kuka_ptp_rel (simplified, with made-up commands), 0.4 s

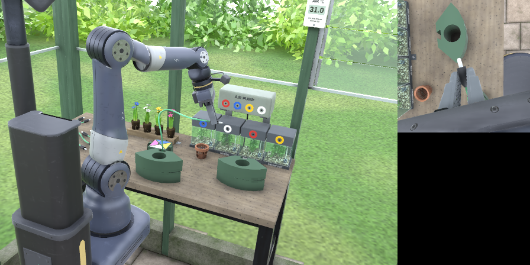R joints 21 9 88 -17 71 57, 414 -206 258, 10 -34 -94, -97 -26 -1, 12. Torso joints 417. Base. Camera -749 -562 746, 86 30 -41, 36 -93 7

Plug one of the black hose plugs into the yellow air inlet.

PTP_REL {A1 11.11, A2 7.48, A3 -7.70, A4 2.49, A5 -3.00, A6 -12.05}
GRIP(0.3)
